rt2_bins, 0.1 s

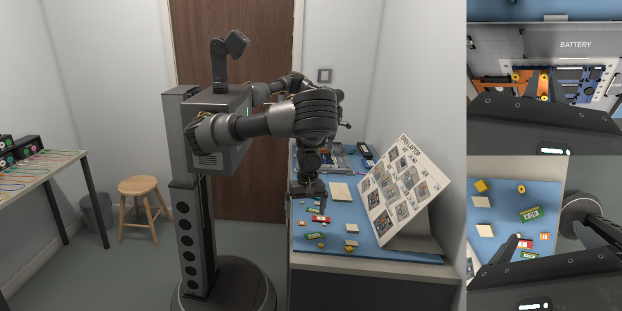R 397 -187 903, 0 0 -100, -93 -36 0, 110. L 491 517 864, -1 1 -100, -14 -99 -1, 22. Base. Camera 414 -1078 1509, -26 88 -40, 96 27 -4

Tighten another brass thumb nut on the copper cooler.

0 128 128 128 128 128 128 0 128 128 128 128 128 170 205 128 128 128
